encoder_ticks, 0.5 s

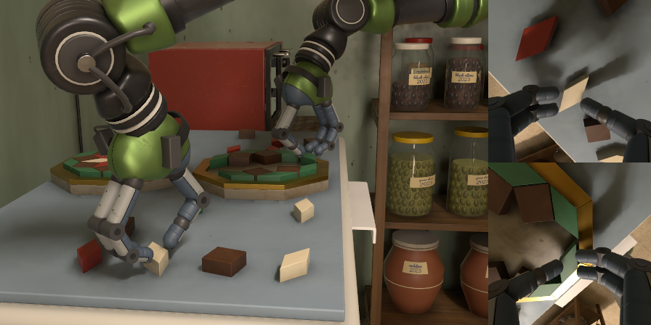R joints -26 -10 96 16 -49 154, 411 -37 47, 0 -1 -100, -71 -70 1, 14, tips 0 -16 129, 12 15 131, -12 15 131. L joints 20 36 31 21 -100 31, 555 352 27, 0 0 -100, -60 -80 0, 25, tips 0 21 129, 12 -21 130, -12 -21 130. Torso joints 816. Base. Camera 373 928 273, 14 -96 -24, -99 -14 -2
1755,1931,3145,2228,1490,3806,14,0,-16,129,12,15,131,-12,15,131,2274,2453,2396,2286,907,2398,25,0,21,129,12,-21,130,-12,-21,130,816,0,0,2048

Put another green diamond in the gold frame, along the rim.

1754,1927,3141,2229,1499,3804,0,0,-10,126,12,12,129,-12,11,129,2274,2456,2388,2285,913,2396,26,0,22,129,12,-21,131,-12,-21,131,816,0,0,2048
